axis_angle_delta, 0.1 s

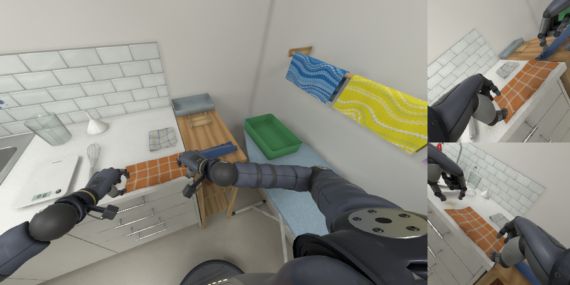R 478 -31 1002, 32 27 -91, 86 33 40, 20, tips 15 22 124, 15 71 125, 7 43 75, -10 41 66, -21 39 60. L 494 180 1001, 34 -15 -93, -86 34 -37, 20, tips 15 -22 124, 15 -71 125, 6 -43 74, -10 -40 66, -21 -39 59. Base. Head -20 46. Camera 126 -28 1494, 66 -24 -72, -34 -94 0

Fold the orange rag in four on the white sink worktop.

right position: 0.3 0.6 -0.1; rotation: -0.57 -0.08 0.82 4.0; gripper: 2.0; thumb: 0.0 0.0 0.0; index: 0.0 0.0 0.0; middle: 0.0 0.0 0.0; ring: 0.0 0.0 0.0; little: 0.0 0.0 0.0
left position: 0.8 -0.6 -0.1; rotation: 0.31 0.22 -0.93 4.0; thumb: 0.0 0.0 0.0; index: 0.0 0.0 0.0; middle: 0.0 0.0 0.0; ring: 0.0 0.0 0.0; little: 0.1 0.0 0.0
